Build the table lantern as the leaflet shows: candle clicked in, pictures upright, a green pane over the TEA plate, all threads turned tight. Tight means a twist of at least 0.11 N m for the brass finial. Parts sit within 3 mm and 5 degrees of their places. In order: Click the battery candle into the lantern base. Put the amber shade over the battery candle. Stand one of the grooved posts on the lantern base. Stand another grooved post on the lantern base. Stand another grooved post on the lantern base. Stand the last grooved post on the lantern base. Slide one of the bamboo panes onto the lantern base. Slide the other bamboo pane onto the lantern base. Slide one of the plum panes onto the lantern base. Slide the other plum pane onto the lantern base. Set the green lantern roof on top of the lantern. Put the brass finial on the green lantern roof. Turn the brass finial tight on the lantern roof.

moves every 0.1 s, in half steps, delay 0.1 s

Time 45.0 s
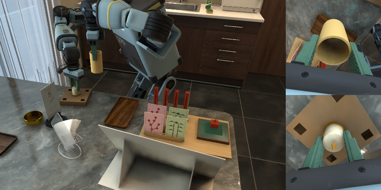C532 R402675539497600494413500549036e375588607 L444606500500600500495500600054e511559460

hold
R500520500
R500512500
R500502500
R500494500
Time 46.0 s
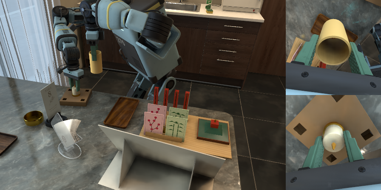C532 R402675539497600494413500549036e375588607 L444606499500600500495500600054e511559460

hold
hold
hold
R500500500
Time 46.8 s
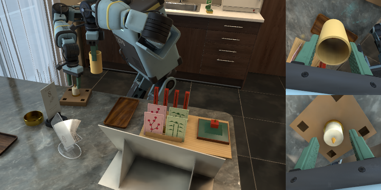C532 R402666540496600494413500549056e374581609 L443607500500600500495500600054e510559460

R484422552 L467538542
R478422574503500499500 L456550556
R476424584 L449560566e417496520
R476422584504500497500e493452594 L446566572e407498529
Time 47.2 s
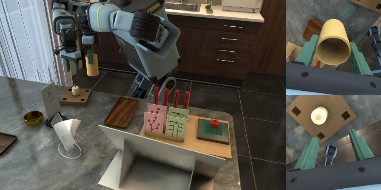C532 R397648555497600495413500549056e371571626 L435618511500600500495500600054e495558463

R476422584 L445568574e404504534
R476422584503502499500 L444566571499500502500
R476424584505502498500 L444568571
R474422583 L443566573
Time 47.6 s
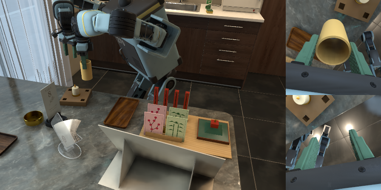C532 R392631573498600497413500550056e371564648 L423633527500600499495501600054e473560472

R474422583 L447562566
R477424582503500499500e525484592 L453552557e430522549
R479428576e527488579 L466538544
R480436566504500497500e524494567 L478526527
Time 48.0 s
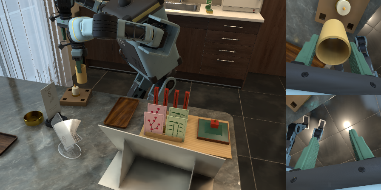C532 R387614591499600498413500550056e376561668 L413644540500600499495501600054e458566482

R483454550 L490514513
R489470532 L496504503
R495486515
hold
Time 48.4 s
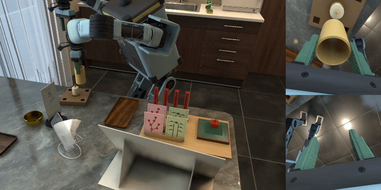C532 R385607598500600499413501550056e379561676 L412646542500600499495501600054e456567483

R500500500
R500500500502500501500
L496500500
L480502500
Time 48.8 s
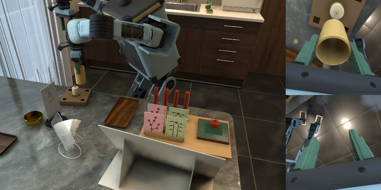C532 R385607599500600500413500550056e379561676 L411646542500600499495501600054e456567484

L463508498
L457520497
L461534497498500499500
L477550498
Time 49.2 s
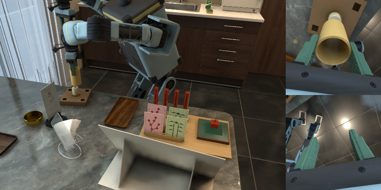C532 R384607598500600500413500550056e379561676 L403650542500600499495501600054e452571487

L492564498500500500500
L500564500e489532504
L500556500e490522506
L499542502e494518504
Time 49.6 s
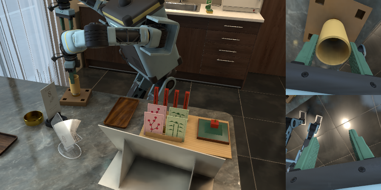C532 R385607598500600500413500550056e379561676 L402663541501600499495501600054e449578488

L500530500
L501514498
L501506498
hold
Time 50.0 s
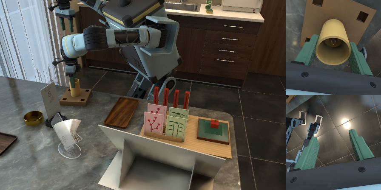C532 R385607598500600500413500550056e379561676 L402667542500600500495500600054e449581488

hold
L500504500498500499518
hold
hold
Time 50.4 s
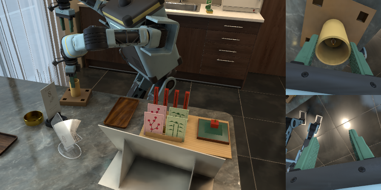C532 R385607598500600500413500550056e379561676 L402668542501600499495501600069e448581489

hold
L500488500
L500468500
L508444493
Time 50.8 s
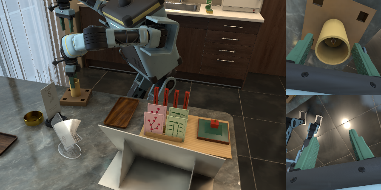C532 R385607598500600500413500550056e379561676 L402665542500600499495501600072e449579488

L520424481
L539416465e549446457
L556416447e570444445
L566418436e584448440
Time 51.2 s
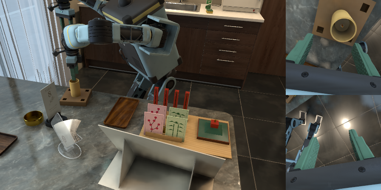C532 R384607599500600500413500550056e379561676 L410647534500600499495501600072e459568480

L568420435501500498500e592456442
L568418435e598460447
L569420433501500498500e599470454
L568418435e604476459
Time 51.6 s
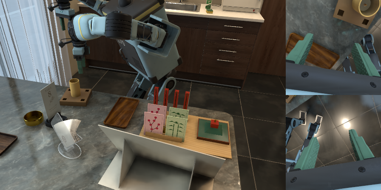C532 R385607599500600500413500550056e379561676 L424629519500600499495501600072e481560468

L568420435e606484464
L566424436e600490472
L561428441e591494481
L550440451501502498500e572498488
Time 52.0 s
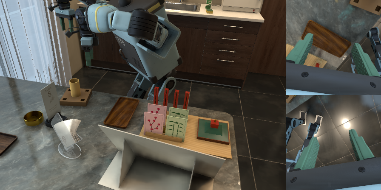C532 R385607598500600500413500550056e379561676 L437614507500600500495500600072e498558463

L537458464e549508490
L521474479e525508494
L509492491e506508496
hold
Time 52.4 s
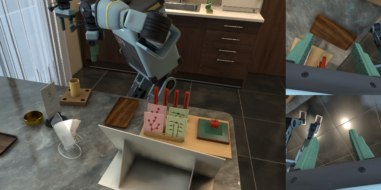C532 R385607598500600500413500550056e379561676 L444606500500600500496500600072e510559460

hold
hold
B500501503
B498502510
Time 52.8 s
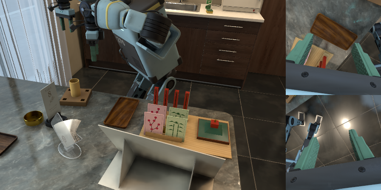C532 R385607598500600500413500550056e379561676 L444606500500600500496500600072e509559460

B496505520
B495508530
B493510540
B492512549
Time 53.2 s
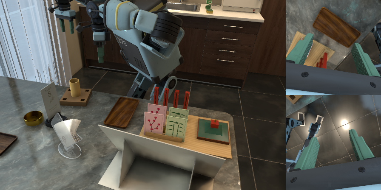C532 R388607587500600500409500542056e376561663 L456606495500600500487500599072e525559460

B490514558
B489515564
B488517570
B487518574
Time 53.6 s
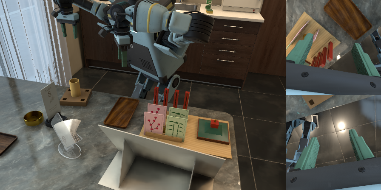C532 R400607564500600500403500524056e373561636 L484606486500600500468500595072e559559466

B486518577
B486519579
B486519579
B486518577
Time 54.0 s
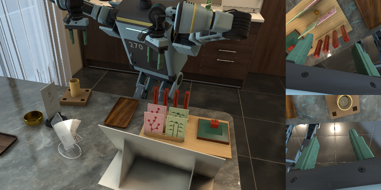C532 R421607539500600500400500500056e377561603 L521606483500600500447500585072e598559481

B486518574
B488517570
B489515565
B490514558
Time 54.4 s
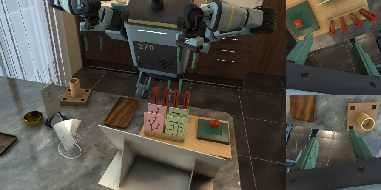C532 R441607523500600500402500481056e385561581 L550606488500600500431500573072e623559497

B491512550
B493510541
B495508532
B497505521
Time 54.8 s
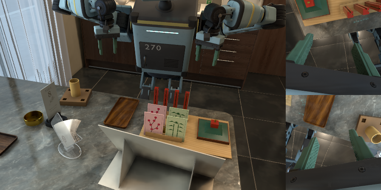C532 R460607513500600500406500466056e397561559 L573606495500600500421500561072e646559519

B498502511
hold
R497500501
hold
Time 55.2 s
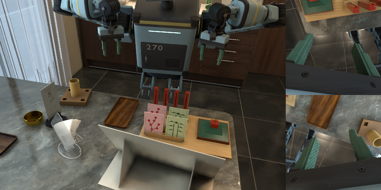C532 R461607512500600500407500464056e398561557 L575606496500600500420500560072e648559521

hold
hold
hold
R500500500500500500482 L497502501500500500466
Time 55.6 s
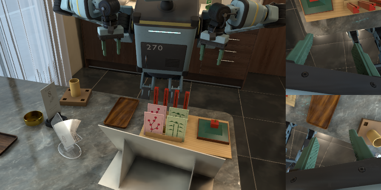C532 R462607512500600500407500464056e398561557 L575606496500600500420500560072e648559521

L490512502500496500500
L478524505500492500500
L463540509500488500500
L451556510500484500500
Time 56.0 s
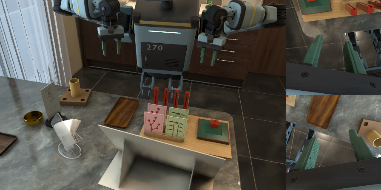C532 R462607512500600500407500464056e398561557 L570611497501600500417500555038e645559518

L439568511500480500500
L431574514499476502500e441498456
L431576516499474502500
L431576514499476502500
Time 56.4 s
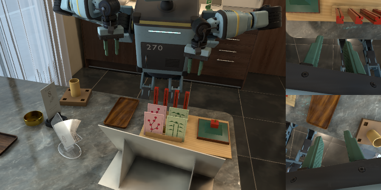C532 R462607512500600500407500464038e398560556 L556627500501600500408501540038e632559509

L439570513499480502500
L448558511499482502500
L461542508499486502500
L473528505500490500500
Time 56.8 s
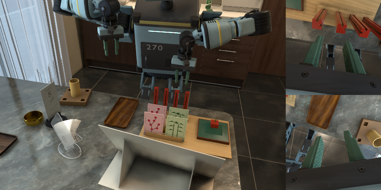C532 R462607512500600500407500464038e398561556 L545640503500600500404500527038e619563501

L486514502
hold
hold
hold
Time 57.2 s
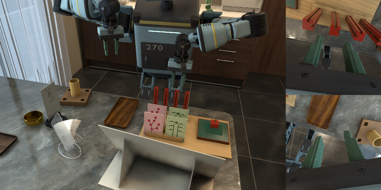C532 R462607512500600500407500464038e398560557 L543642503500600500403500525038e617564500

L499514488499500502500e498502499
L496532476499498502500
L496550480
L499558488
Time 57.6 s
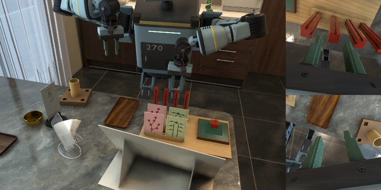C532 R462607512500600500407500464038e398561557 L542648500499600500403500524038e616567498

L500552496
L498538499
L500520500
L500506500
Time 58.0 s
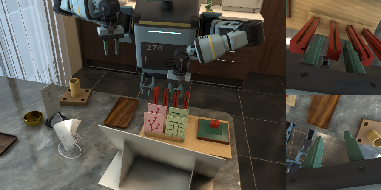C532 R462607512500600500407500464038e398561556 L542657499500600500403500524038e614572497

hold
hold
L500500500500500500462
hold
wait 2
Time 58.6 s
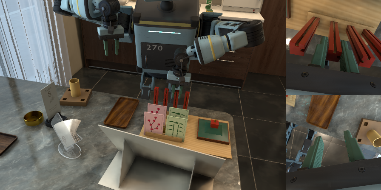C532 R462607512500600500407500464038e398561556 L542657499499600500403500524019e614572497

hold
hold
L500488500
L500470500e506478507
R509504500500502500500 L500444500e507464512
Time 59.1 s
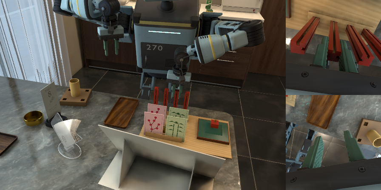C532 R462607512500600500407500464038e398561556 L542654499499600500403499524019e615570497

R522514500500508500500 L500418500e514456518
R543528498500514500500 L502402501e518452522
R564540495500520500500 L502398501e515450525
R583548493500524500500 L500394500e510452525
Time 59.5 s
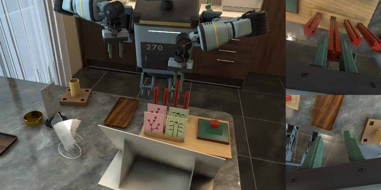C532 R468611512500600500404500471038e401559553 L542637499499600499403499524019e617563500

R592554493500528500500 L501394498e510456525
R598558494500530500500 L514398498500504500500e522462528
R601560493498530499500 L534406498500510500500e538472531
R601560493499532497500 L565428498500520500500e562492536
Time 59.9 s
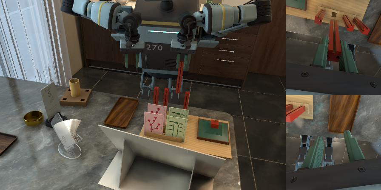C532 R489624510499600500400499492038e415556537 L545614499499600499404500527019e621553506

R600558490501532498500 L596462494503532499500e588516539
R595556492500528500500 L610490492503536499500e595534543
R588550493498526499500 L605498492501534498500
R569542495498522499500 L586502496499528497500
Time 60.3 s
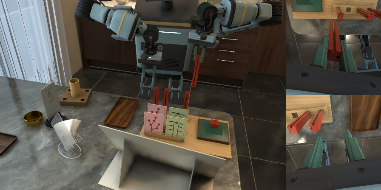C532 R512638508499600500402499517038e440558520 L568607497499600501414499550019e643558517

R546528495498516499500 L558500499499520497500
R526518497501508498500 L534502498501512498500
R510506498
R503500499
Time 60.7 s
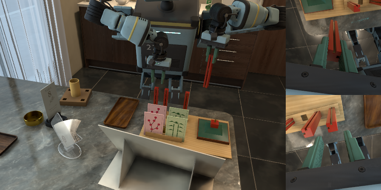C532 R519642508500600501403500525038e447560517 L577607497500600501419499559019e649562521

R500500500498500499500
hold
hold
R495514491
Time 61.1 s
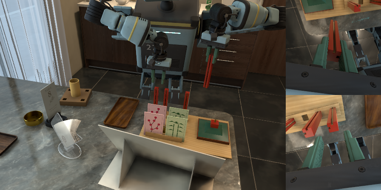C532 R519642508500600500403500525038e447560517 L576607497500600501419500559019e649562521

R491532482e503512495
R492552485 L500500500
R497560492
R499552497
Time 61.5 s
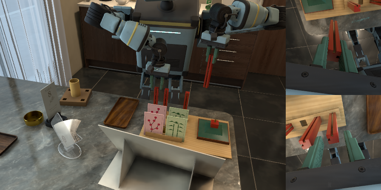C532 R518652505500600500403500525038e448565515 L576607497500600501419500559019e649562521

R501536498
R502520501
hold
hold
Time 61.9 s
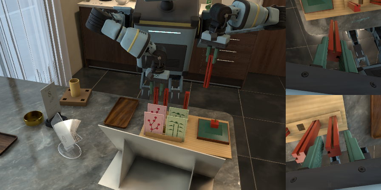C532 R518657505500600500403500525038e449568513 L576607497500600501419500559019e649562521

hold
R500500500500498500462
hold
hold
hold
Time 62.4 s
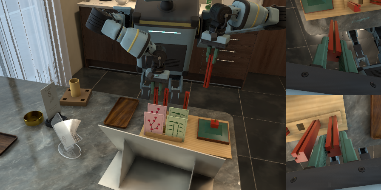C532 R518657505500600500403500524020e449568513 L576607497500600501419500559019e649562521

hold
hold
R500490500
R500472500
R488452501500498500500
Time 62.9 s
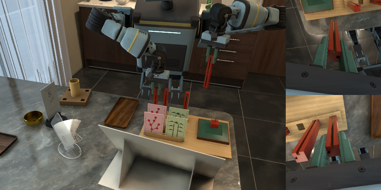C532 R518656505500600500403500524020e449568514 L576607497500600501419500559019e649562521

R470438503500492500500e464460525
R446432507500484500500
R426430511500476500500
R413432512500472500500
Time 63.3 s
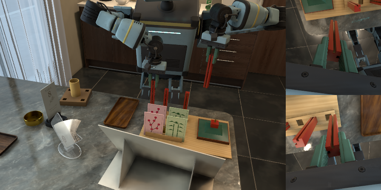C532 R510642506500600499401500515020e435559522 L577607497500600501419500559019e649562521

R408434512502470501500
R409432510501470503500e415484566
R411432511501470503500e420488571
R410432513502472501500e425496573
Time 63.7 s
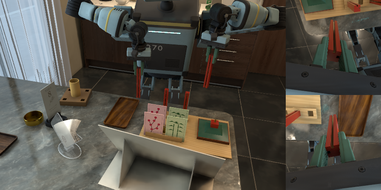C532 R490627508500600499400500493020e416556536 L576607497500600500419500559019e649562521

R408434512502472501500e429504575
R415438511500472500500e440508571
R423444508499474502500
R439454507501480503500
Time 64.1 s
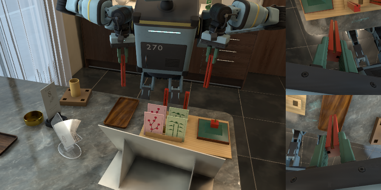C532 R471613511501600499404501472020e402558552 L576607497500600501419500559019e649562521

R456468504502486501500
R475482501502492501500
R489492499
R498498499
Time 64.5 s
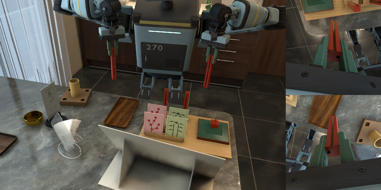C532 R463607512500600500407500463020e399559556 L576607497500600501419500559019e649562521

hold
hold
B501499497
B503497489
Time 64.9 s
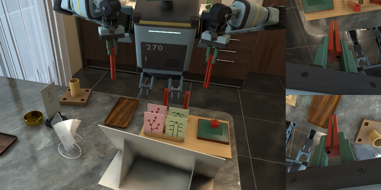C532 R462607512500600500407500464020e399559556 L576607497500600500419500559019e649562521

B505494478
B508490467
B511487456
B514484447
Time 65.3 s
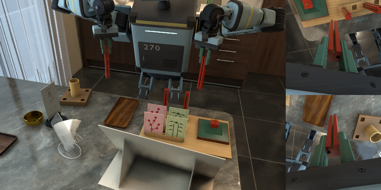C532 R450607516500600500404500473020e391559566 L562607491500600500425500566019e637562508

B515481439
B516479432
B517478427
B518477424
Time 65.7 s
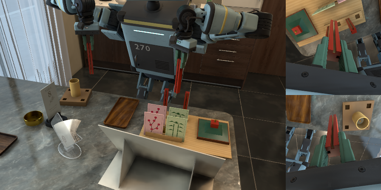C532 R425607529500600500400500493020e378559590 L530607481500600501440500580019e606562483

B518477423
B518477423
B518478426
B517479430
